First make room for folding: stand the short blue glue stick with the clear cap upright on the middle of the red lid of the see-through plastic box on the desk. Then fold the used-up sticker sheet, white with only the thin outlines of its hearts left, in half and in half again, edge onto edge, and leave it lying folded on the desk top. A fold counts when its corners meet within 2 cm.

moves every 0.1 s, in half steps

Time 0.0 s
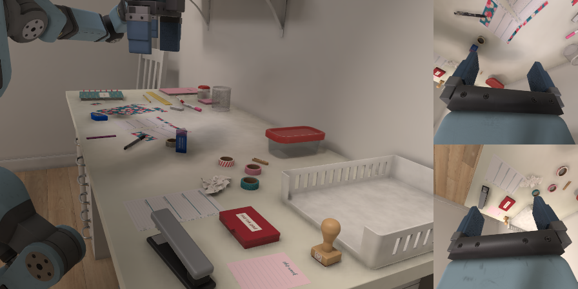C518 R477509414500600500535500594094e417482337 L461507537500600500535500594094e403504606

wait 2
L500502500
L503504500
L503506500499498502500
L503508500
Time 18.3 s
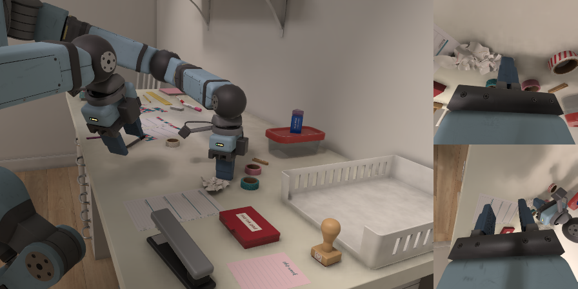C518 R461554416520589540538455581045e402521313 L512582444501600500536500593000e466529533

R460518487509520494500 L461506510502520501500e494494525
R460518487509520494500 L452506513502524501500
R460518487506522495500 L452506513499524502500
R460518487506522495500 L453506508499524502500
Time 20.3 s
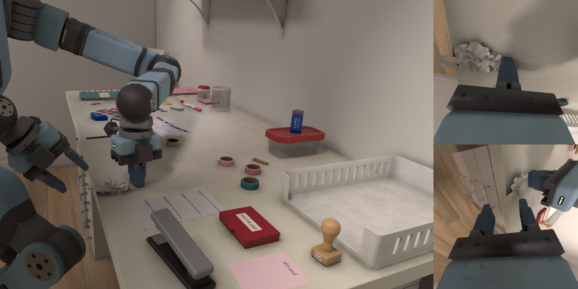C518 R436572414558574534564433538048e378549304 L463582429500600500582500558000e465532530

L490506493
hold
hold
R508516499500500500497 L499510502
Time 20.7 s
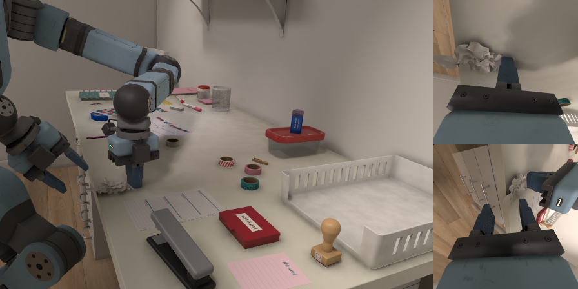C518 R437572414558574534564433538048e378549304 L463582429500600500582500558000e466532529

R515532496500500500495 L499514502
R517536497 L499518502
R518528498500500500492 L499522502
R519518504
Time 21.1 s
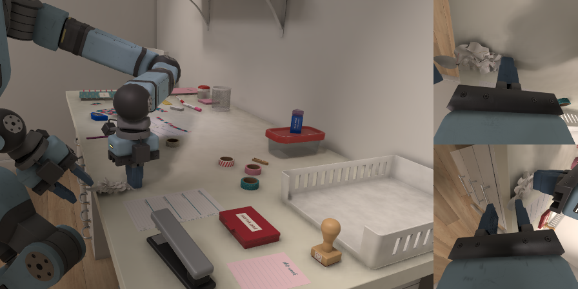C518 R440579414558574534564433538035e377551305 L463582429500600500582500558000e465533529

R520508507500500500492
R520504509
R519500511
R513500506
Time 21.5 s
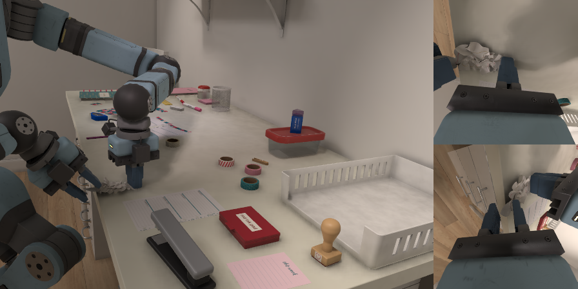C518 R444580416558574534564433538027e380551307 L463582429500600500582500557000e465533529

hold
hold
R503500500502500501473
hold
R501502498499500502500
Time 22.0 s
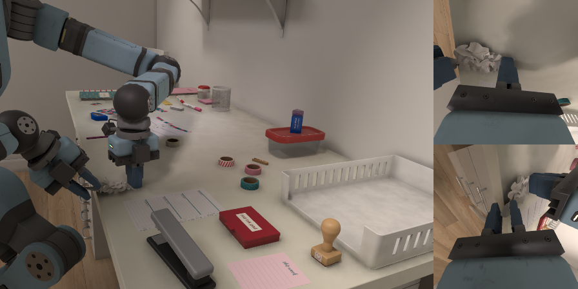C518 R444579416558574534564433537019e380551307 L463582429500600500582500557000e465533529

hold
hold
R502502501
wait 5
R503504500
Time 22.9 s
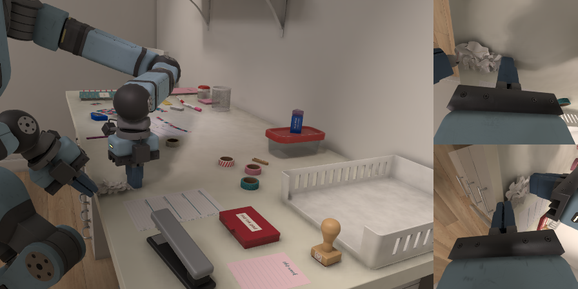C518 R444580416558574534564433538001e380551307 L463582429500600500582500557000e465533529

hold
hold
hold
R490500493
R479500488
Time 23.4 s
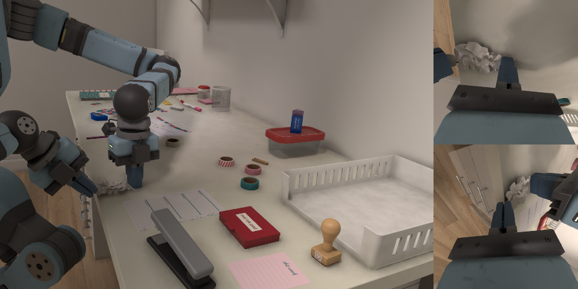C518 R443580415558574534564433538001e380551307 L463582429500600500582500557000e465533529

R476500485
R476502485
R473502486
R473500486
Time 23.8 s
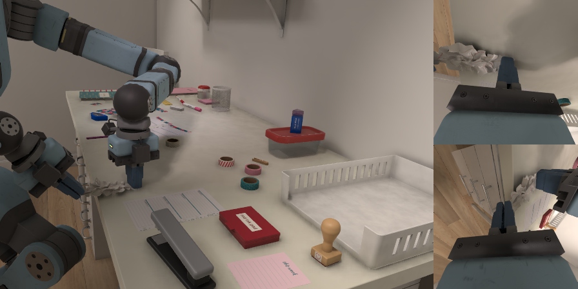C518 R438580412558574534564433538001e375552303 L463582429500600499582500557000e465533529

R473500486
R473502486
R483502490
hold
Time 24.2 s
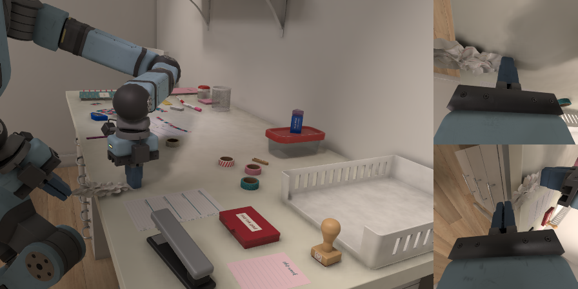C518 R433579410558574534564433538001e372552301 L462582429500600499582500557000e465533529

hold
hold
R493500495
R490500493
R489502492
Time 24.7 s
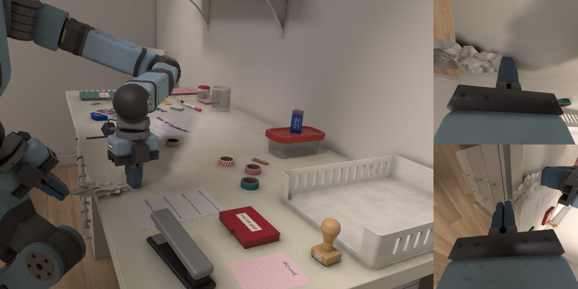C518 R432579410558574534564433538001e371552300 L462582429500600499582500557000e465533529

R489502492
R489502492
R487502491
R486502492
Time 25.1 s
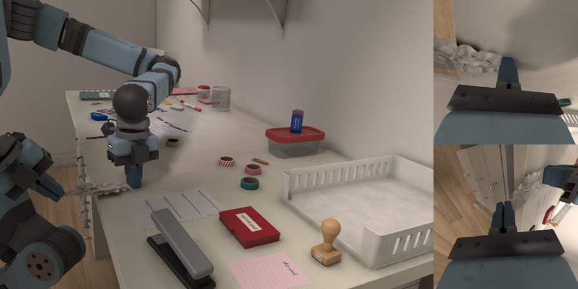C518 R430579408558574534564433538001e369552299 L462582429500600499582501557000e465533529

R486502492
R487502491
R485502490
R484502491
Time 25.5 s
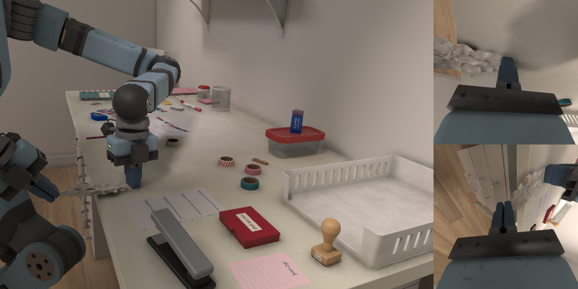C518 R428579407558574534563432538001e367551298 L462582429500600499582501557000e465533529

R484502491
R484502491e493492490
R484502491
R485500490
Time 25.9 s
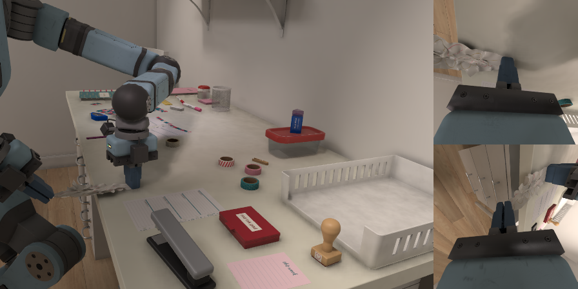C518 R426579406558574534563432538001e366551296 L462582428499600499582501557000e465533529

R484502488
R484502488
R483502490
R483500490
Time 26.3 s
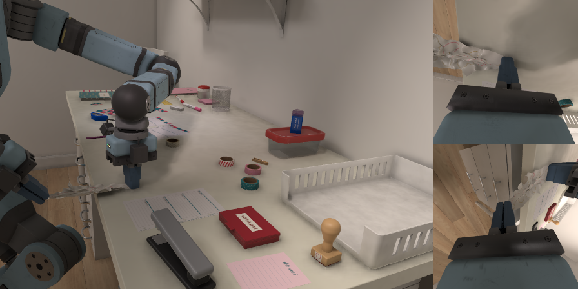C518 R424579405558573535563432538001e364551295 L462582428499600499582501557000e465533529

R504500501499500502500 L503502500500500500500
hold
hold
R498500499
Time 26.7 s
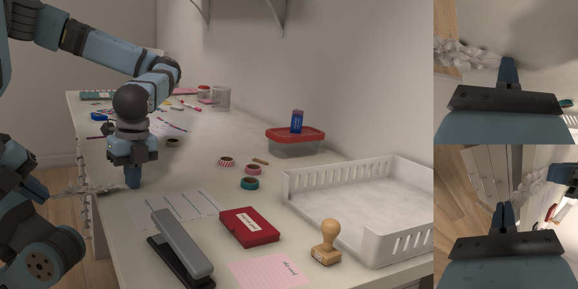C518 R425579405558574534564433538001e365550295 L462582428499600499582502557000e465533529

hold
hold
L495480504499510492500
L491458506498520482510
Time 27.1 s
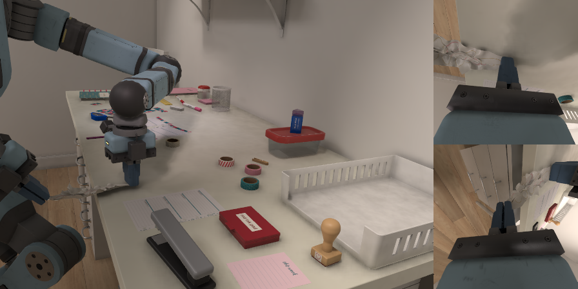C518 R425579405558574534564433538001e365550295 L461579429503600498585498553000e466532529

L489458505498524479506
L485472504498526479505
L483484503498526479500
L480492503498526479506
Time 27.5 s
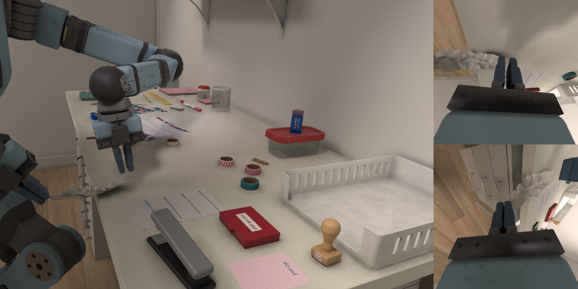C518 R425579405558574534564433538001e364550295 L458573429519598494592484535013e467528530

L480494503498526479500
L480496503498526479504
L480496503496526478500
L480496503497526476505e502488504
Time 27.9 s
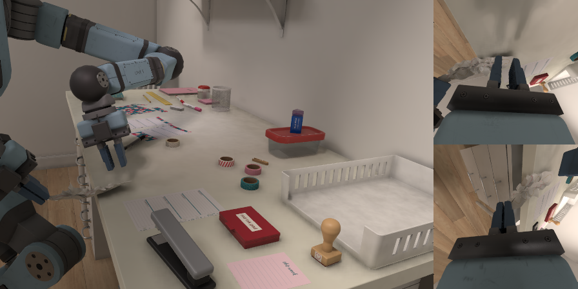C518 R425579405558574534564433538001e364550295 L453572430534593486593468517022e467526532

L480496503499526477500e503486502
L479496502498526479505
L479496502498526479500
L477496501498526479505
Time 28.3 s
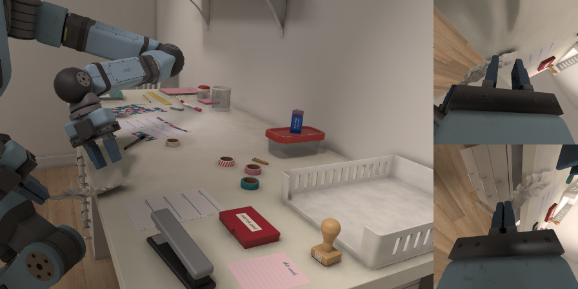C518 R425579405558574534564433538001e364550295 L449571431546586477588453499032e467524533

L478498499498526479500
L480500498496526478503
L478500497496526478500
L476502495498526479500
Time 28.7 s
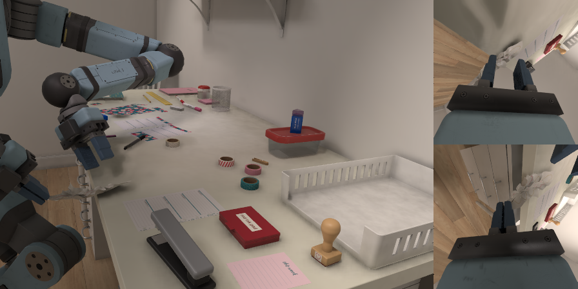C518 R425579405558574534564433538001e364550295 L444571430554577465577438483035e467524533

L476504493498526479500
L477504491496526478503e503496492
L475506490496526478500e502498490
L475508487499526477500
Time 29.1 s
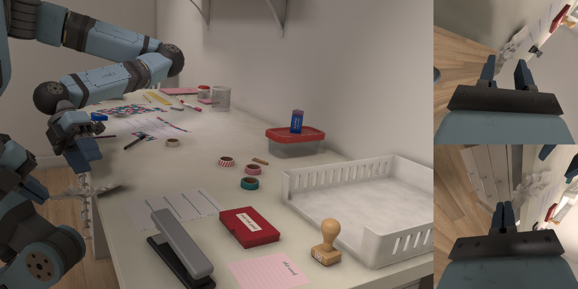C518 R425579405558574534564433538001e364550295 L438572428558566452560426470038e468524532

L475508487499526477500
L475508487498526479500
L475508487498526479500
L476508488497524480503
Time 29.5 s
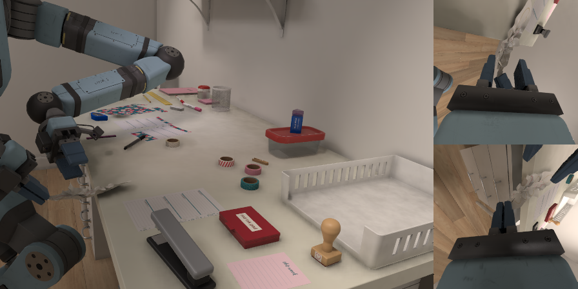C518 R425579405558574534564433538001e364550295 L433573425557555439540417462038e468526529

L486506492496514488500
hold
L500500500500502500500
hold
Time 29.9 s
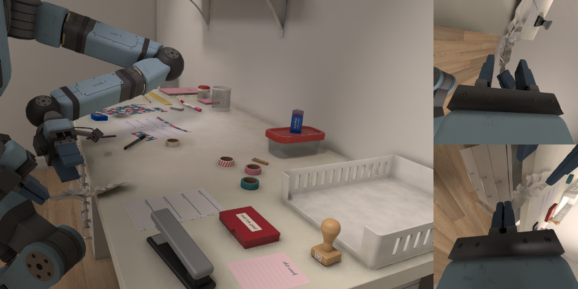C518 R425579405558574534564433538001e364550295 L431574424556553436535415461041e468526529

hold
hold
L507514493500498500497
L514526483500498500494
L515528482e503504482
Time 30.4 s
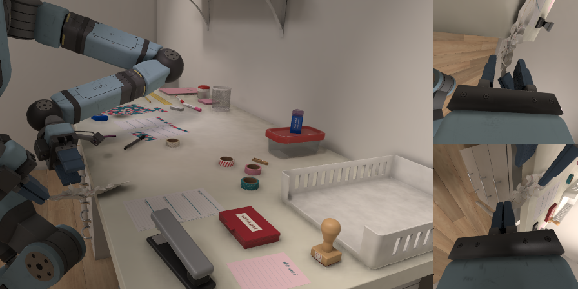C518 R425579405558574534564433538001e364550295 L433577423557553437535415461035e467528528

L513522482500502500496e503500485
L510516483
L509510484500500500496
L510508485
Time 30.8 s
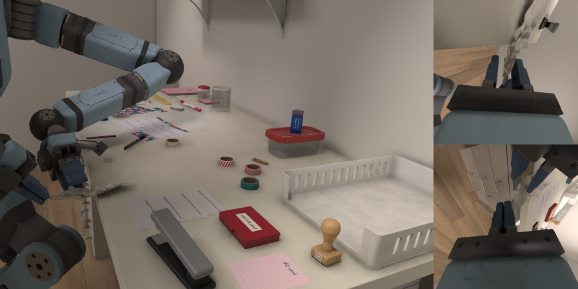C518 R425579405558574534564433538001e364550295 L435581419556553436535415461027e468528525

L509506484
L504504491
hold
hold
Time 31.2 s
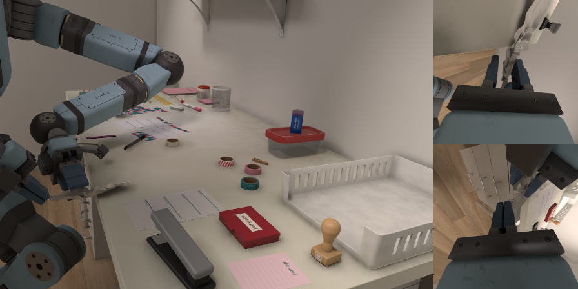C518 R425579405558574534564433538001e364550295 L437582417556553436535415461027e468529523

L500500500500500500473
hold
hold
hold
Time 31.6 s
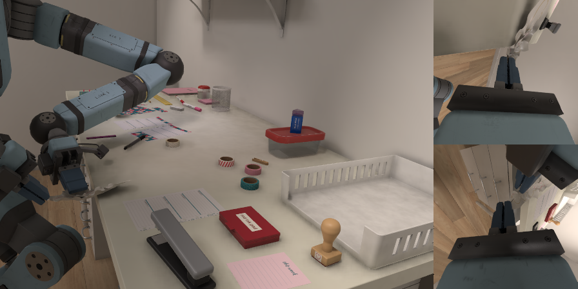C518 R425579405558574534564433538001e364550295 L437582417556553436535415461002e468529523

hold
hold
R521492505500496500500 L511490508
R543484508500490500500 L522480518
R552482510499486502500 L525478520
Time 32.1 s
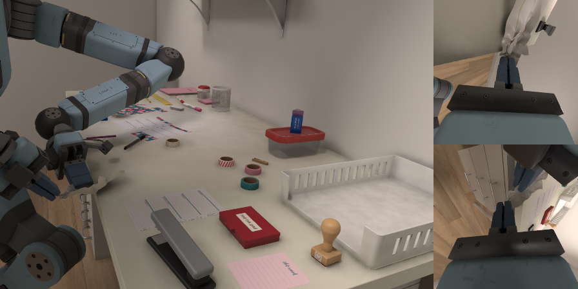C518 R429578406556574536562433540001e368548296 L439579419556553436535415461002e468526526

R550484509500486500500 L525480520
R549484507500488500500 L525480520
R549486507500488500500 L525482520e500470532
R550490509500488500500 L525488520
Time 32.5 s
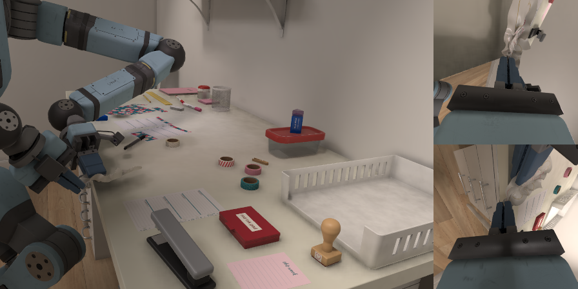C518 R442574408551575542558433547001e376542297 L445575424557552436535415461002e468520534

R550492509500486500500 L525490520
R551492507501486498500 L522490521
R550494506501488498500 L524490522
R550494506498488499500 L522494521
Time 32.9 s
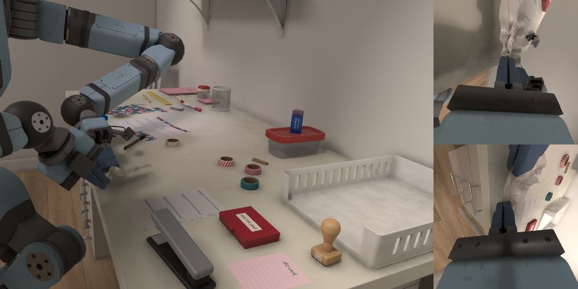C518 R453572411547574548552433553001e382538300 L451573428557552436535415461002e467516541

R551496504497488500500e531474515 L522496521
R552498502498490499500e530474516 L523498523
R549500500498492499500 L520500524
R532500496498496499500 L509500519
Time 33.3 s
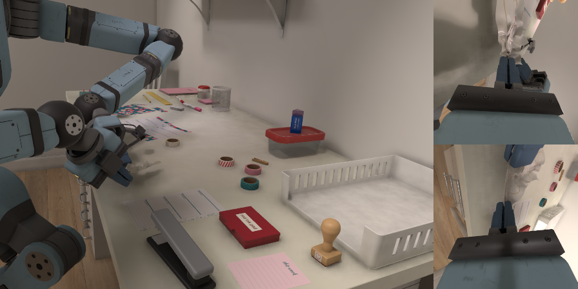C518 R461572413542574553548433557001e389533304 L456572431557552436535414462002e465513547

R517500490
hold
hold
R502502494
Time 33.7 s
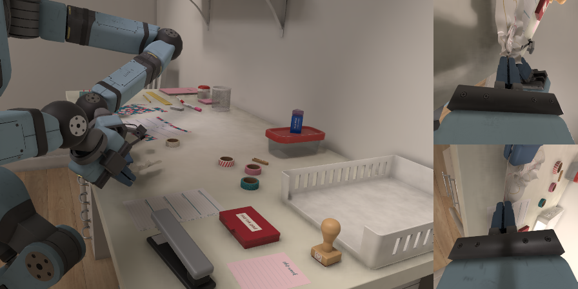C518 R463572414541574553547433557001e390533305 L457572432557552436535414462002e464513548

R498502499496502499520
hold
R502500497498502499500
hold
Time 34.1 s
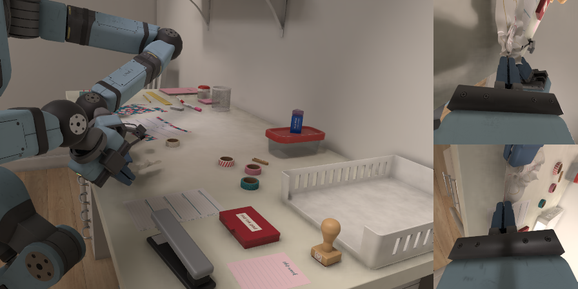C518 R462572414541574553547433557001e390533305 L457572432557552436535415461002e464513549

R502502494
hold
hold
hold
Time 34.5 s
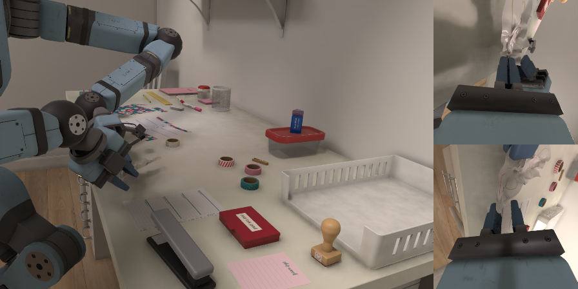C518 R463572414542574552547433557021e390533305 L456572432556553436535415461002e464513549

R498498499500502500505
R492482487499504504500
R486468478498508510500
R493468483496512517500
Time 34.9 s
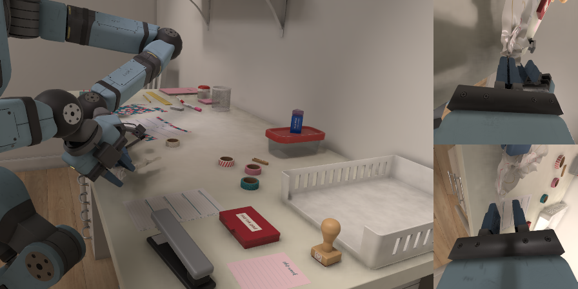C518 R461567410540577549553436556026e389530303 L456572432556553436535415461002e464513549

R502478490495516524504
R510488497496520527500
R514492500496520527500
R517492504495520528500
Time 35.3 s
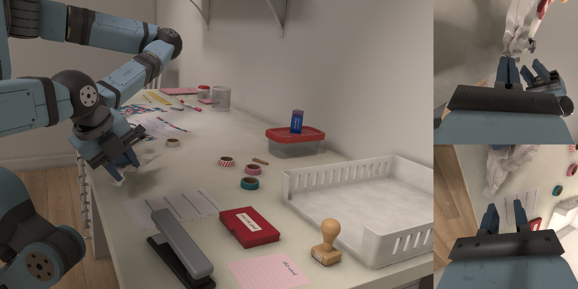C518 R463564410531586541572451548030e394526306 L456572432556553436535415461002e464513549

R518492503495520528500
R517492504495520528500
R517492504495520528503
R514494505493522527500
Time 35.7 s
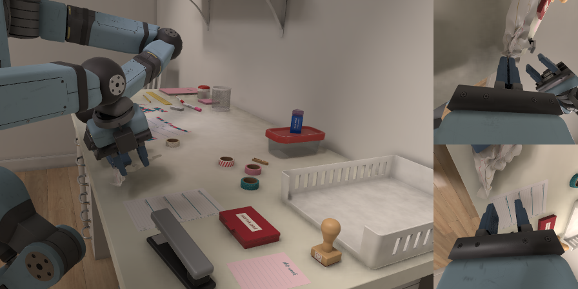C518 R467563411517593534588471537033e401523312 L456572432556553436535415461002e464513549

R514494505493522527500
R514494508496520527500
R513496509496520527500
R510496510495520528500
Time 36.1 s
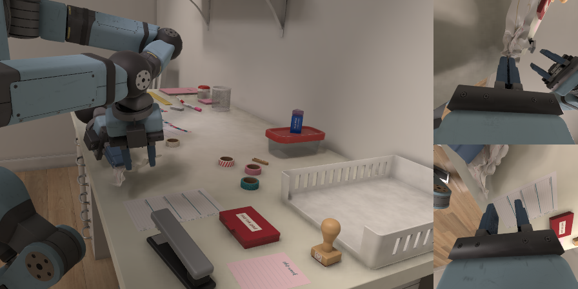C518 R470562412502596529597492523033e406520320 L456572432556553436535415461002e464513549

R509496511495520528503
R511496512496520527500
R510498514496520527504
R507500517493520527500
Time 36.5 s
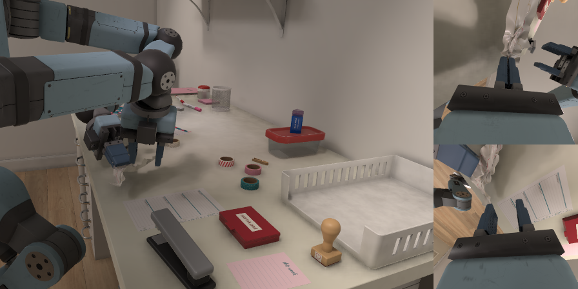C518 R472561415485595526599513507037e411519328 L456572432556553436535415461002e464513549

R507500517493520527500
R505502518495522528500
R503502520495522528500
R505502521496520527500
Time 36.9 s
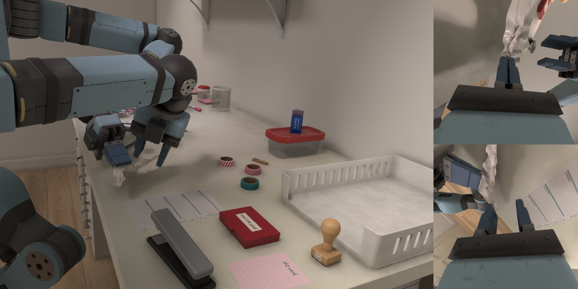C518 R473561420469592526593534490037e415519337 L456572432556553436535415461002e464513549

R505502523496520527500
R504504522495520528500
R504504522496520527503
R504502522494520525500
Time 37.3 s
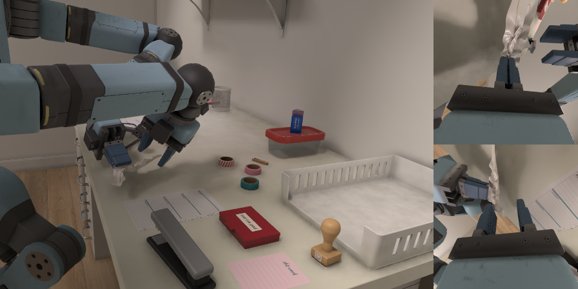C518 R474562425455584529581552475040e418521346 L456572432556553436535415461002e464513549

R504502522493520527500
R505502523495520528500
R504502522497520525500
R502502514497512515500
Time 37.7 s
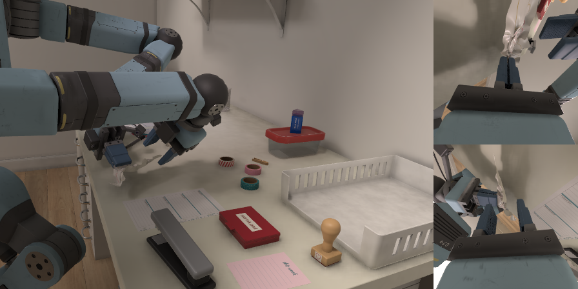C518 R475562429443575533565566462040e420522355 L456572432556553436535415461002e464513549

hold
hold
hold
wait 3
R498498499
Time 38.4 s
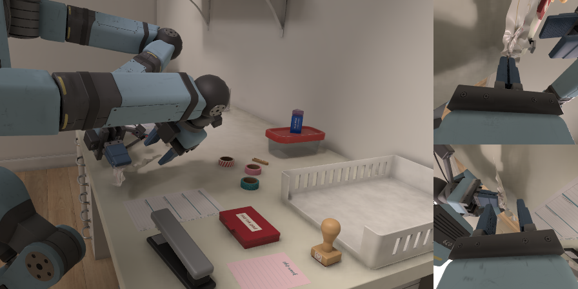C518 R475562430443575533565566461040e420522356 L456572432556553436535415461002e464513549

hold
R500500500
hold
R499502502500500500497
R489510505
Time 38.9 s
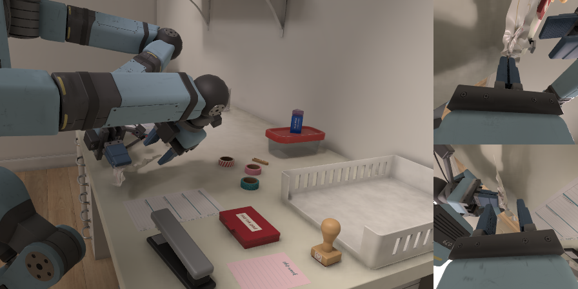C518 R475562430443575533565566461040e420522356 L456572432556553436535415461002e464513549

R479520505
R475524507500500500497
R475522507502500501493
R478520507
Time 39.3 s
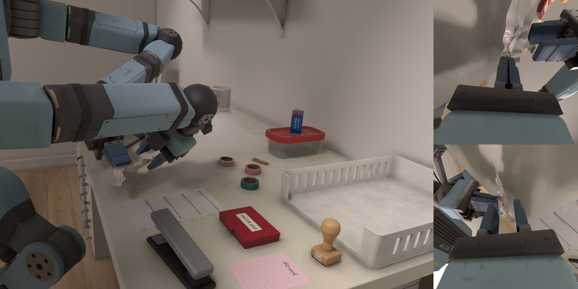C518 R469567431443575533564566462030e418526353 L456572432556553436535415461002e464513549

R483518507500500500494
R487516508
R490516507
R495510504
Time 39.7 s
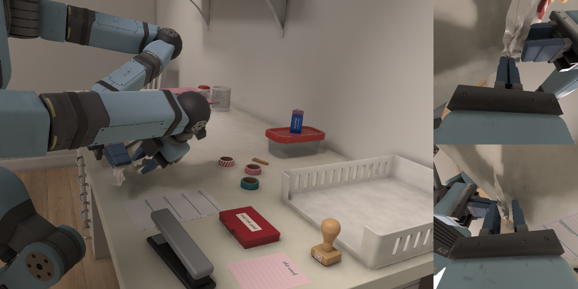C518 R466571433443575533564566462024e417529352 L456572432556553436535415461002e464513549

hold
R500500500500500500475
hold
hold
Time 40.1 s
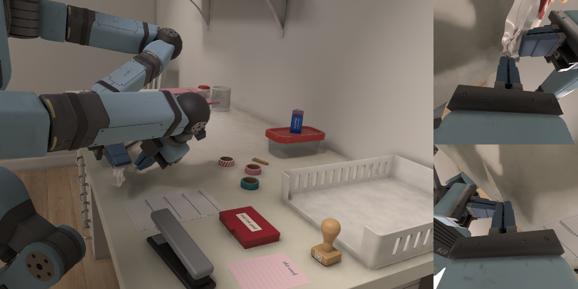C518 R466571433443575533564566462002e417529352 L456572432556553436535415461002e464513549

hold
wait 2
R505500496502500501500 L492500497500494500500
R510500490502500504500 L487500494500488500500
R511502488502498504500 L484500491500488500500e510514468
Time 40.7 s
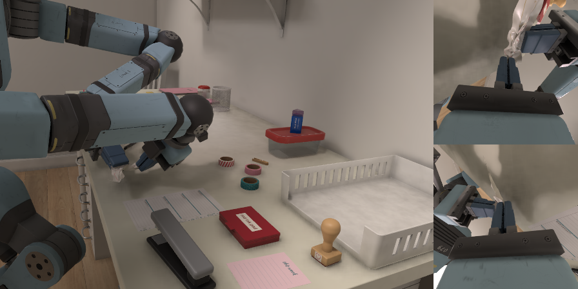C518 R468571431441573534563568463002e417529353 L454572432560552440537415463002e465515547

R511502491502498504500 L481500492500488500500e511512466
R514502490502498504500 L480500493502488501500
R514500490 L477500494502488501500
R515500489502498501500 L477500494499488502500
